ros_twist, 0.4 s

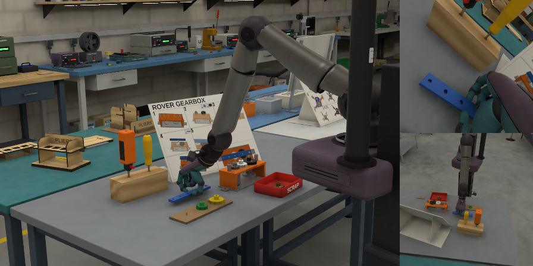R 578 192 889, 0 0 -100, 97 24 0, 10, tips 18 29 107, 18 63 108, 6 43 67, -10 40 60, -21 40 54. Base. Camera -861 1145 1523, 80 -55 -24, -57 -82 -2

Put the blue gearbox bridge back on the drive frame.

twist: {linear: {x: 0.001, y: -0.005, z: 0.138}, angular: {x: 0.00, y: 0.00, z: 0.00}}
gripper: {position: 0.000}
thumb: {thumb_x: 0.000, thumb_y: 0.000, thumb_z: 0.000}
index: {index_x: 0.000, index_y: 0.000, index_z: 0.000}
middle: {middle_x: 0.000, middle_y: 0.001, middle_z: -0.002}
ring: {ring_x: 0.000, ring_y: 0.001, ring_z: -0.002}
little: {little_x: -0.001, little_y: 0.002, little_z: -0.002}
cmd_vel: {linear: {x: 0.000, y: 0.000}, angular: {z: 0.000}}
